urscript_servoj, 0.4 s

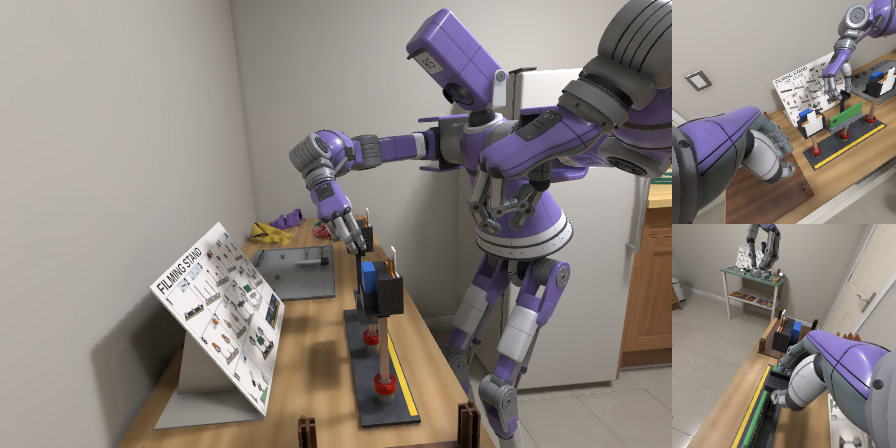R joints 112 -2 -80 40 114 -68 -21, 574 145 1058, -33 16 -93, 44 90 0, 23, tips 15 27 124, 24 63 125, 6 65 125, -10 43 56. L joints 115 62 -59 49 104 -95 -33, 532 452 1160, -13 -22 -97, -86 51 0, 13, tips 15 -33 124, 24 -60 126, 6 -61 125, -10 -40 66. Torso joints 451. Base. Camera 914 755 1283, -42 -87 -25, -89 45 -6
servoj([1.9584, -0.0338, -1.3955, 0.6934, 1.9887, -1.1926, -0.3609]) # right
rq_move(195) # right
set_thumb([0.015, 0.027, 0.124]) # right
set_index([0.024, 0.063, 0.125]) # right
set_middle([0.006, 0.065, 0.125]) # right
set_ring([-0.010, 0.043, 0.056]) # right
servoj([2.0153, 1.0745, -1.0326, 0.8490, 1.8138, -1.6605, -0.5806]) # left
rq_move(221) # left
set_thumb([0.015, -0.033, 0.124]) # left
set_index([0.024, -0.060, 0.126]) # left
set_middle([0.006, -0.061, 0.125]) # left
set_ring([-0.010, -0.040, 0.066]) # left
set_torso([0.451])
set_base([0.000, 0.000, 0.0000])

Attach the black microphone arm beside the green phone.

servoj([1.9458, -0.0196, -1.4023, 0.7278, 1.9739, -1.1663, -0.3394]) # right
rq_move(234) # right
set_thumb([0.017, 0.040, 0.121]) # right
set_index([0.023, 0.055, 0.123]) # right
set_middle([0.006, 0.061, 0.124]) # right
rq_move(222) # left
set_index([0.024, -0.061, 0.126]) # left
set_base([0.000, 0.000, -0.0002])
